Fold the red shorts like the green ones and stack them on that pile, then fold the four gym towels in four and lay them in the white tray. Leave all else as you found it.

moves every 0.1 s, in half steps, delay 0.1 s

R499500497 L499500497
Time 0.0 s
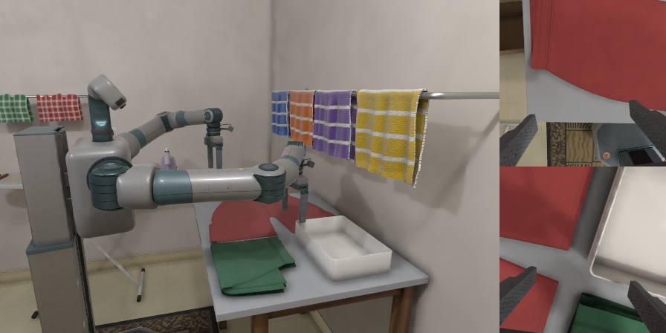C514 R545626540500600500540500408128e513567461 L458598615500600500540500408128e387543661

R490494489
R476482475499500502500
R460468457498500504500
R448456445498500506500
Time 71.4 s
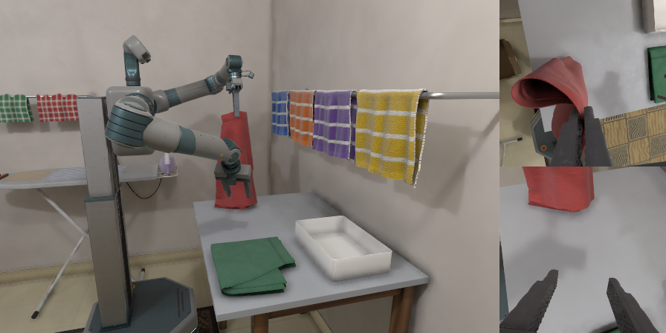C514 R490605543511579561598502481069e423525448 L485533634504598479524479405006e447493722

R497492501508488497500 L497446501510500502500
R495492502506490496500 L496454500508500501500
R497496503505492498500 L496468500
hold
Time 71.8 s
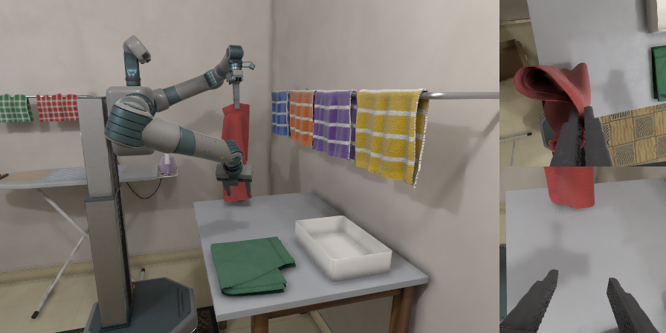C514 R490603543508575565599500488069e423524448 L485523634503599485524485404006e447486716

hold
L497500503
hold
hold
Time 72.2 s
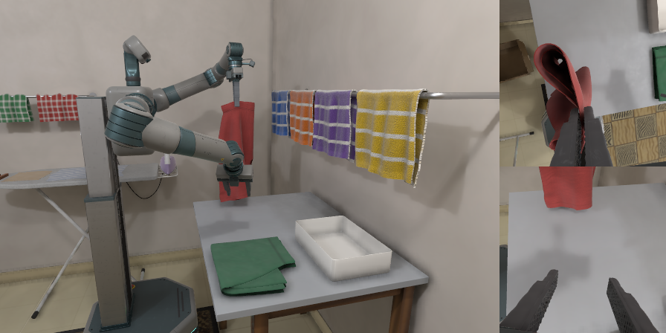C514 R490603543507574567599500490069e423525448 L485521634503599486524486404006e447484715

hold
hold
R495500502 L497500503
L496500505
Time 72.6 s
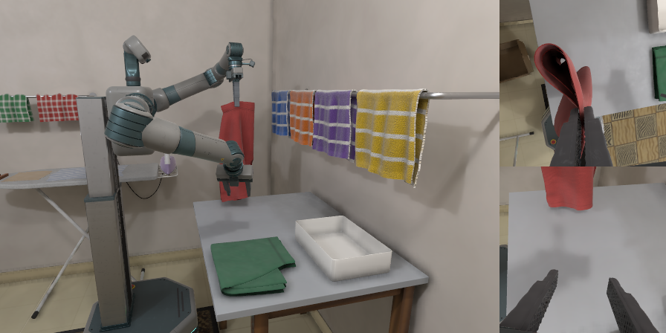C514 R490603543507574567599500490069e423525448 L485522634503599486524486404006e447485715

hold
hold
hold
hold
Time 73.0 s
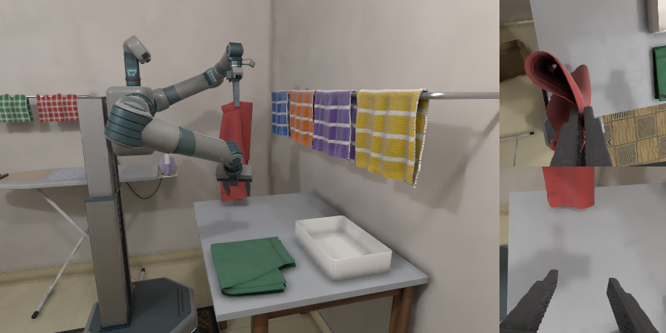C514 R490603543507574567599500490069e423524448 L485522634503599486524486404006e447485716

hold
hold
hold
hold
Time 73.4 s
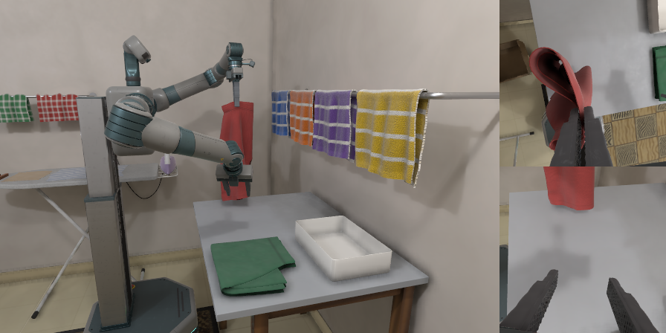C514 R490603543507574567599500490069e423524448 L485522634503599486524486404006e447485716

hold
hold
hold
hold
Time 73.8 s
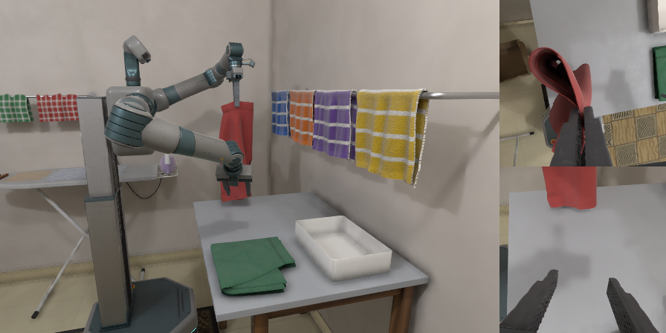C514 R490603543507574567599500490069e423524448 L485522634503599486524486404006e447485716

hold
hold
hold
hold
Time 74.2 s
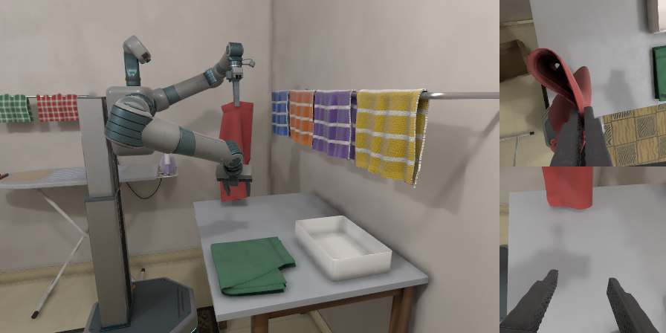C514 R490603543507574567599500490069e423524448 L485522634503599486524486404006e447485716

hold
hold
hold
hold
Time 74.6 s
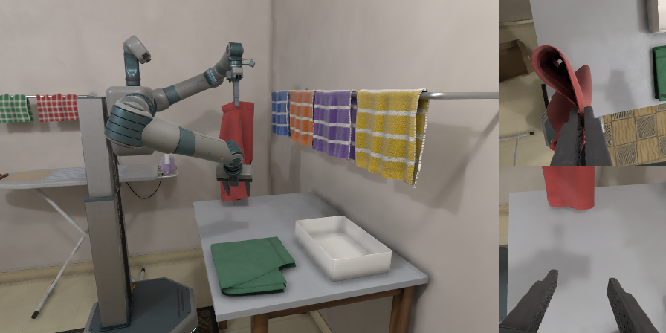C514 R490603543507574567599500490069e423524448 L485522634503599486524486404006e447485716

hold
hold
hold
hold
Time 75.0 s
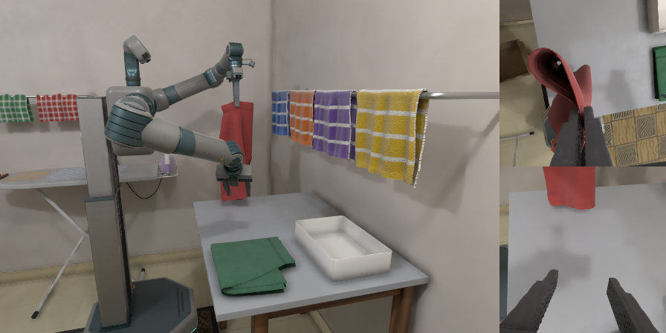C514 R490603543507574567599500490069e423524448 L485522634503599486524486404006e447485716

hold
hold
hold
hold
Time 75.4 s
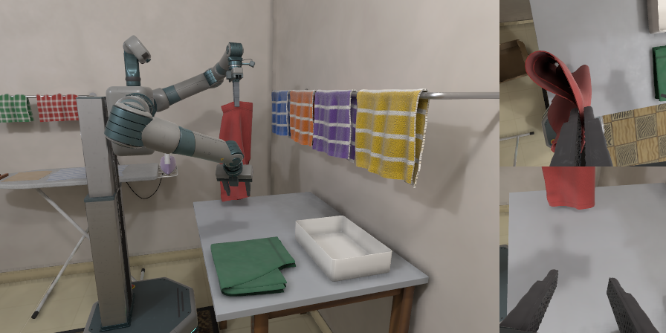C514 R490603543507574567599500490069e423524448 L485522634503599486524486404006e447485716

hold
hold
hold
hold
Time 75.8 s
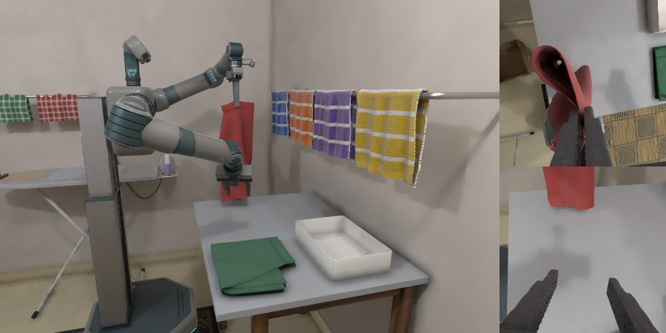C514 R490603543507574567599500490069e423524448 L485522634503599486524486404006e447485716

R497500497 L496516500504500500500
R498500490 L496532500506500501500
R499502482 L497548497510500502500
R501502478 L498554495512500503500
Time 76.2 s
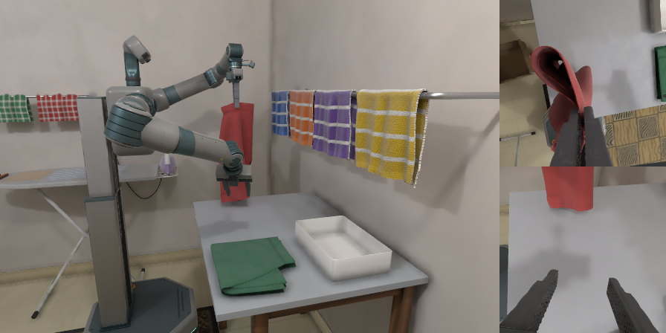C514 R490603542507574567599500490069e423524448 L485524634503599488524487404006e447485715

R500500474 L498560490513500501500
R501500472 L499562487514500502500
R500500470 L502566481514500502500
R500500470 L503564473515500504500
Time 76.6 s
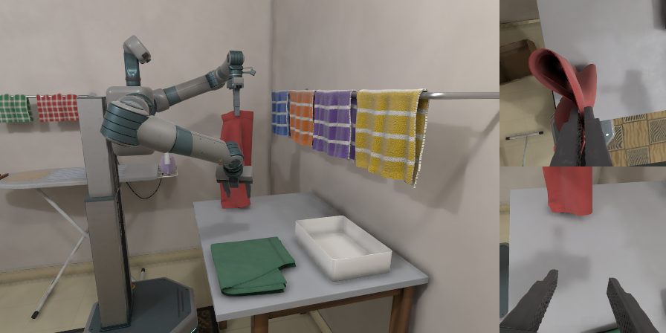C514 R491603538507574567599500490069e421523447 L485534633501600495524495403006e451488712

R499500467 L507564464516500503500
R502500466 L509562454518500503500
R502502466 L512562446518500503500e535508413
R500500465 L514560443517500505490e534510406
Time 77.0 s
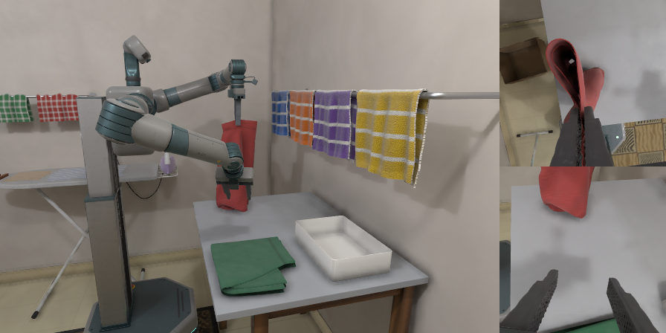C514 R491603532507574567599500490069e418522446 L487545627499600505524505403006e456491702

R500500465 L514560443515500504500e531516409
R500500465 L511560444514500502500e525516411
R502500466 L509560447513500501500e517500414
R501500468 L511558450513500501500e513496414
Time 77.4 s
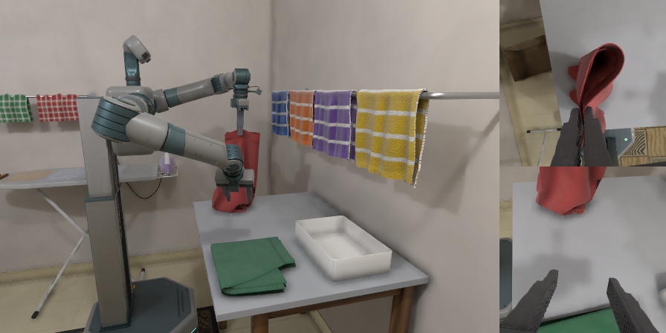C514 R491603526507574567599500490069e416520446 L490555617496599515524515404005e461494686

R500500470 L510554452510500502500e512500416
R500500470 L511552455510500502500
R499500471 L509548458510500502500
R500500474 L508544462508500501500
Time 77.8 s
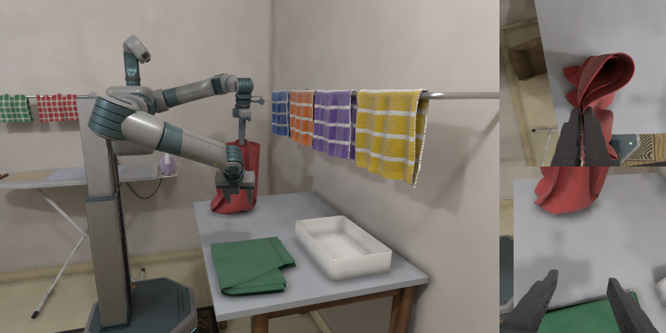C514 R492603521507574567599500490069e415519445 L491563609495598521524521405005e463495673

R499500478 L505538467508500501500
R499500482 L504532471506500501500
L502520481
hold
